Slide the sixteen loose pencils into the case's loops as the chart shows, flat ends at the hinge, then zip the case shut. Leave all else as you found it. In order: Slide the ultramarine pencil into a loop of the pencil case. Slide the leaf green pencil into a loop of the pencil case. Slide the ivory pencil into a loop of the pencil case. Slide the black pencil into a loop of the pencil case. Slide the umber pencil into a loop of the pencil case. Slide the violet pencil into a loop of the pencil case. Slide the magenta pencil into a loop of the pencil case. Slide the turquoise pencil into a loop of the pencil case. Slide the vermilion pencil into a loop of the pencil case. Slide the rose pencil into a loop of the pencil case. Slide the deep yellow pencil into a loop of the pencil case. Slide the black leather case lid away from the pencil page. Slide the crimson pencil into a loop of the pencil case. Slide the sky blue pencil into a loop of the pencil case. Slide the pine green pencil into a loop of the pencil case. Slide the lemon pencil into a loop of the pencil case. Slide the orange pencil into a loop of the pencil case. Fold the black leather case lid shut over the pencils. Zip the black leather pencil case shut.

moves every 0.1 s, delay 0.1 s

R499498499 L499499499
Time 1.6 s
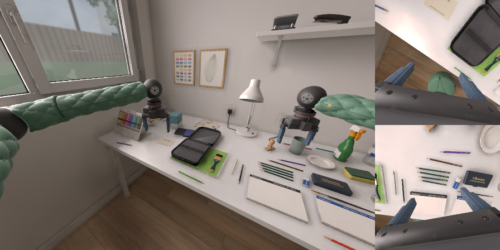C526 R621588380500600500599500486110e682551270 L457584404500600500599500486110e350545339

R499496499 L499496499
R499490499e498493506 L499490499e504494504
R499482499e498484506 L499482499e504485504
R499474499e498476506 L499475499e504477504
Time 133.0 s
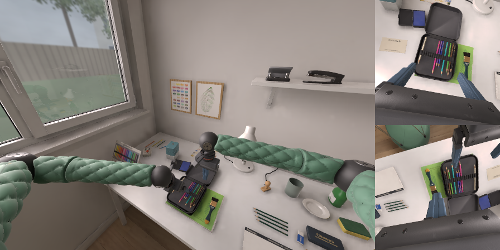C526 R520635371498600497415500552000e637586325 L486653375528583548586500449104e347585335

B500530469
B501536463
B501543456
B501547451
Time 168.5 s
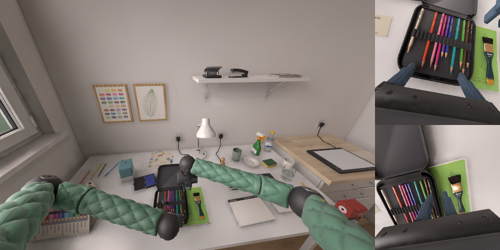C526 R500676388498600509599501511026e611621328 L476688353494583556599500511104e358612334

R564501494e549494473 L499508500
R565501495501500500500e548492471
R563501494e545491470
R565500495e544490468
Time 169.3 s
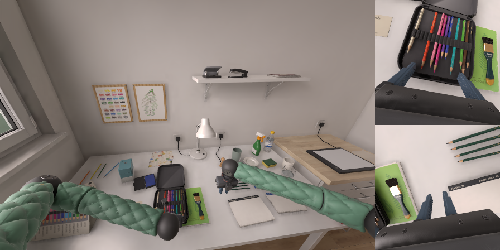C526 R555678384498599511599500511026e652613302 L475688353494583556599500511104e358612335

R564500501501500499500e528487470
R564501503e526487471
R563501505501500500500e522488473
R563501507e519489476
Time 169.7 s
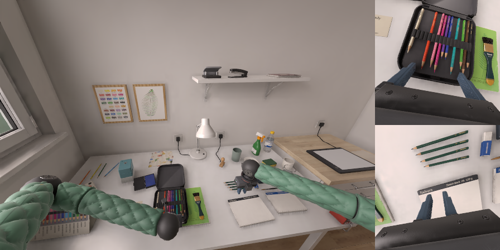C526 R582679385499599512599500511026e665607288 L475688353494583556599500511104e357612335

R564500508501500500500e516489479
R561500509e513490482
R561500512e510492485
R561500513501500500500e507493490
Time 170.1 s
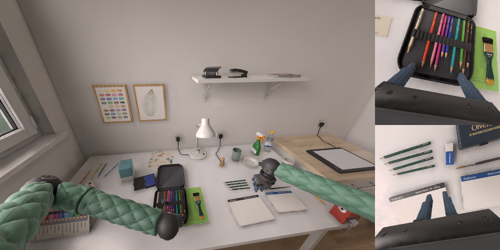C526 R609680389498599513599501511026e673601277 L475688353494583556599500511104e357612335

R562500515 L499509500
R560500516501500499500
R560501517501500499500
R559500518
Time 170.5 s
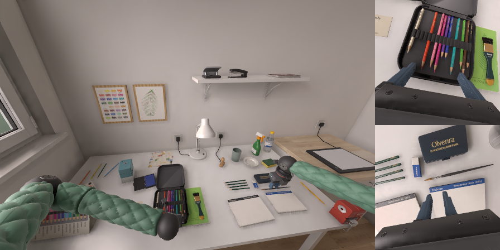C526 R636681396498599514599500512026e676598272 L475688354494583556599500511104e357612335

R560499519501500500500e497498508
R560500519e495499511
R561500518502500499500e494501513
R559499518e491504518
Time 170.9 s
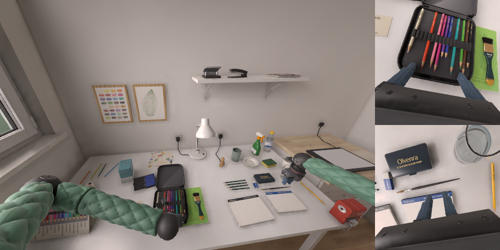C526 R662681404497599515599501512026e676597273 L475688353494583556599500511104e357612335

R560499518e488504522
R559500519501500499500e484506527
R556500518e481507530
R548500515501500499500e480506531
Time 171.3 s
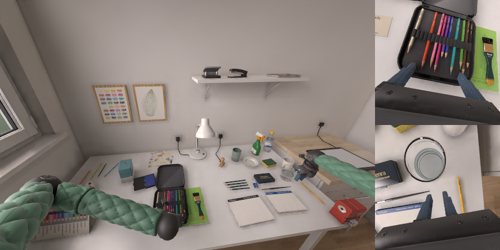C526 R688682412498599516599500512026e673598279 L474688353494583556599500511104e356612334

R535502511e481505529
R520503507
R509502503 L499508500
hold
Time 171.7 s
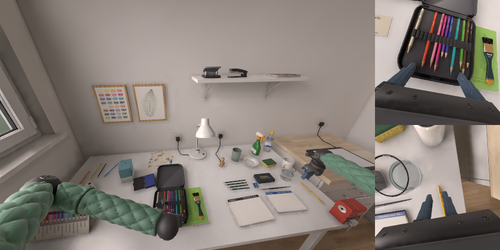C526 R701684416498599517599500512026e667599288 L474688353494583556599500511104e356612334

R499498499
hold
hold
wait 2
R497498499
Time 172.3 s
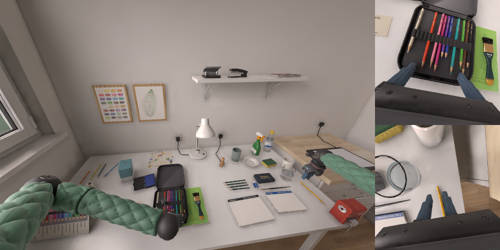C526 R702684416498599517599500512026e667599288 L475688353494583556599500511104e356612334

R496498500
hold
hold
hold
R499503497
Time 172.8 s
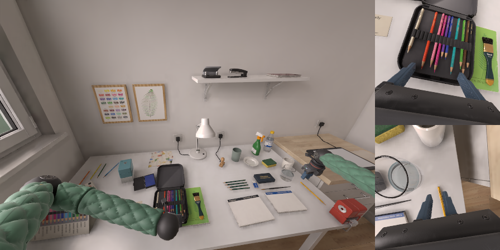C526 R701684416498599517599500512026e667599288 L475688353494583556599500511104e356612334

R500511496
R501519495
R501524495501500500500
R500522496
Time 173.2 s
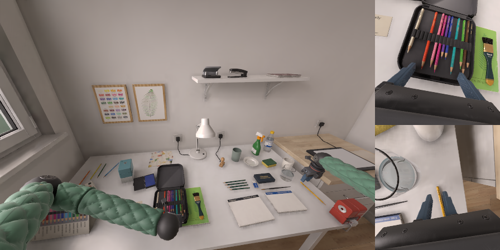C526 R702690415498599517599500512026e666601289 L475688353494583556599500511104e357612334

R499518497
R499510499500500500500
R499504499
hold
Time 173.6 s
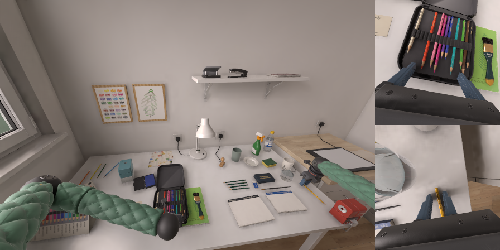C526 R702698414498598517599500512026e664606290 L475688353494583556599500511104e356612334

hold
R499498499500500500474
hold
hold
hold
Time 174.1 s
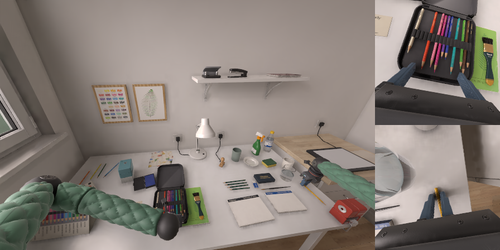C526 R702698414498598517599500512007e663606290 L475688353494583556599500511104e357612334

hold
hold
R498490499
R497479499
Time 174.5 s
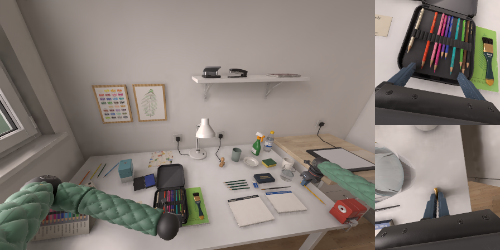C526 R702698414498598517599500512006e663606290 L475688353494583556599500511104e357612334

R491467496e509486495
R481462493
R466469487
R452479483501500501500
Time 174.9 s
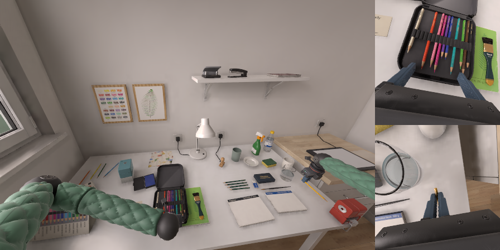C526 R698687413498598518599500512006e669600284 L474688353494583556599500511104e356612334

R444490480
R438495479e509498482 L498509500
R438497479501500501500e507498486
R438497478e505499489
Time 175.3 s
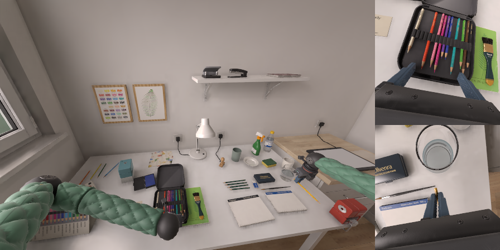C526 R676681406498598519599500512006e676597272 L475688354494582556599500511104e356612335

R436497478
R438497478501500500500
R437498478
R438498478
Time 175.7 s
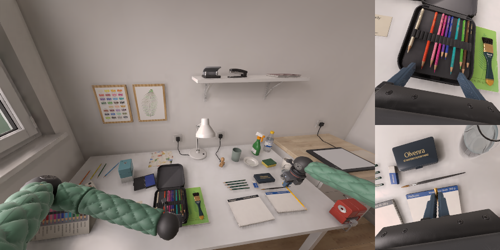C526 R650680397498598520599499512006e679596266 L475688354494583556599500511104e357612335

R437497478500500501500
R438497478501500501500e496506506
R438497480e494506510
R437496483e491510515
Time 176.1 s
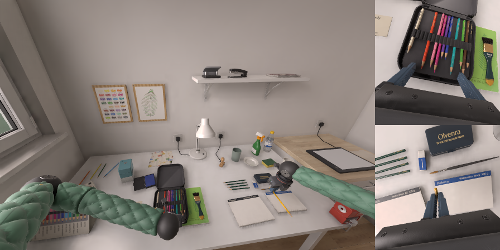C525 R624680388498598522599500511006e679598265 L475688354494583556599500511104e357612335

R435497485e488514519
R436497488501500500500e486516522
R435496491e482517527
R435496494501500500500e479518530
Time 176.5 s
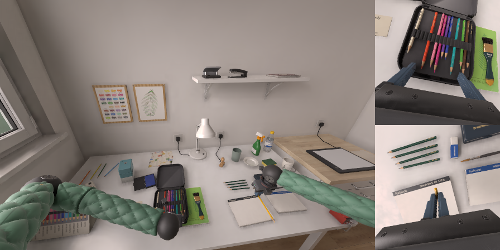C525 R597679381498597523599500511006e675602271 L475688354494583556599500511104e357612335

R436496498501500501500e475519533
R435497500e471520536
R436497504501500500500e467520539
R435497508e463520541
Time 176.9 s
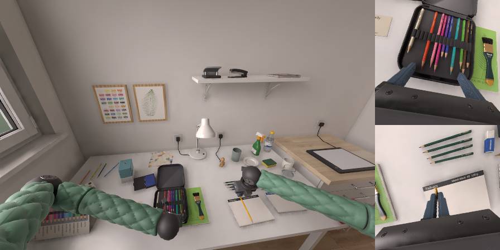C526 R570678380497597524599500511006e666610285 L475688354494583556599500511104e357612335

R436497511501500500500e460518542
R436496514502500500500e456516542
R438496517e453515541
R437496519e450513541
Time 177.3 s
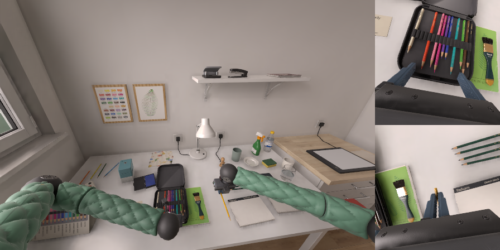C526 R543677385497597525599500511006e650617301 L475688353494583556599500511104e358612335

R440497520501500500500e449511538
R439496521e447509536
R439497522502500501500e445508534
R440497522e445506531
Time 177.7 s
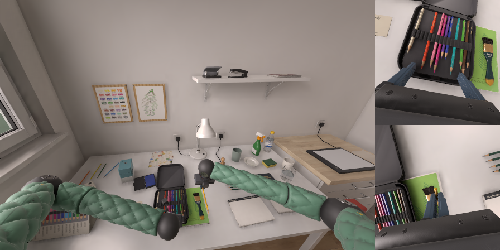C526 R517676394497596526599500511006e628622318 L475688353494583556599500511104e358612335

R440496521e443504529
R440495521501500500500e441502527
R441496521502500500500e441501524 L498508499
R441497521e440499522
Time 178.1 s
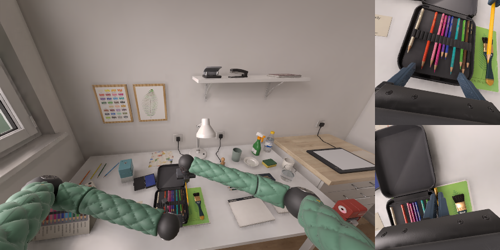C526 R491675403497596528599500511006e605623330 L476688353494583556599500511104e358612334

R441497522e438497519 L499508500499500500500
R442497521502500500500e437496516
R449504518e443499510
R459512514e452502505
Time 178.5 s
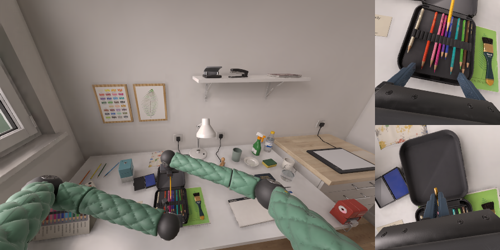C526 R466675413497596529599499511006e580622339 L476688353494583556599500511104e359612334

R475517509501500501500
R489516504
R500511501
R501503500
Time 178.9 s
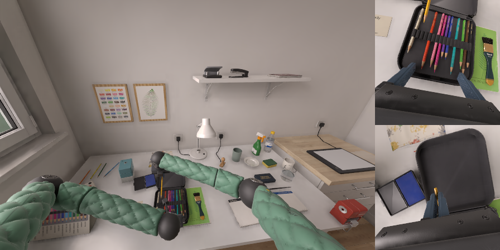C526 R454681417497595530599499511006e567623340 L477688353494583556599500511104e360612335

hold
hold
hold
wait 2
R503499498
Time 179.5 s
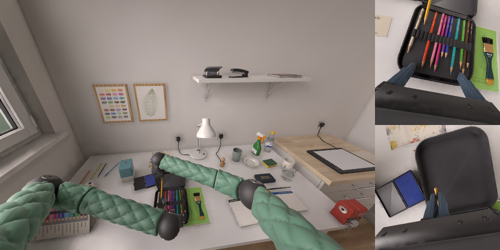C526 R454682418497595530599500511006e566624339 L476688353494583556599500511104e359612335

hold
R502499499
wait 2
R501499498
R502502495500499500500
